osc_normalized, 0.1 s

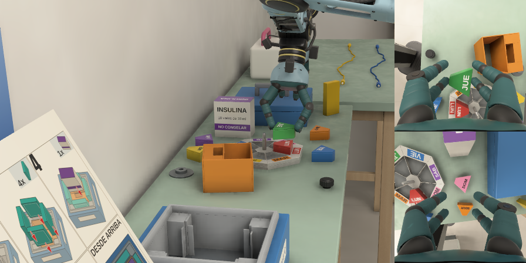R 552 -102 131, 12 1 -99, 26 -96 3, 46, tips 19 -31 131, 19 31 131, -19 31 131, -19 -31 131. L 432 150 125, -11 41 -90, 90 42 8, 41, tips 19 29 131, 19 -29 131, -19 -29 131, -19 29 131. Base. Camera -248 1360 545, 58 -76 -30, -80 -59 -4

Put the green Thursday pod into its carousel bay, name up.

[0.000, 0.000, 0.000, 0.000, 0.000, 0.000, 0.17, 0.000, 0.000, 0.000, 0.000, 0.000, 0.000, 0.000, 0.000, 0.000, 0.000, 0.000, 0.000, 0.000, 0.000, 0.000, 0.000, 0.000, 0.000, 0.27, 0.000, 0.000, 0.000, 0.000, 0.000, 0.000, 0.000, 0.000, 0.000, 0.000, 0.000, 0.000, 0.086, 0.020, -0.079]
